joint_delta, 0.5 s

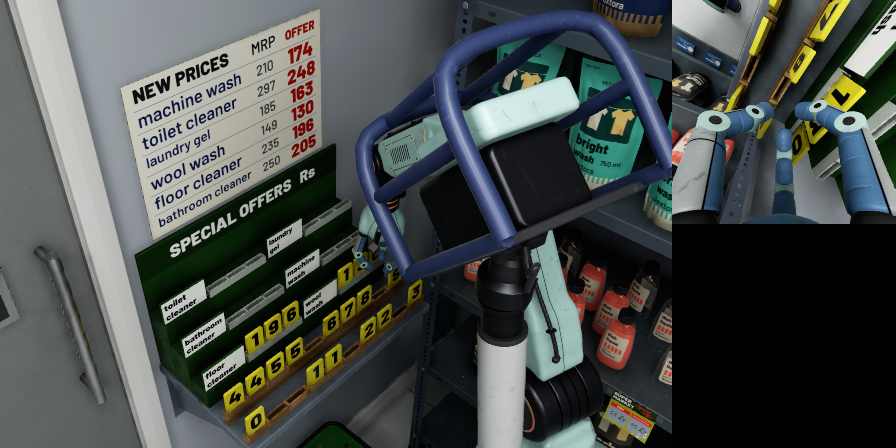R joints 19 15 107 5 49 -22, 421 -146 981, 1 1 -100, 100 0 1, 26, tips 0 -21 146, 18 11 147, -18 11 147. Torso joints 257. Base. Camera -254 697 1954, 54 -56 -63, -73 -69 0

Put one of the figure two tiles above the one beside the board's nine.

R454456637487409550499t500499501i500500500m501500500 B500500500
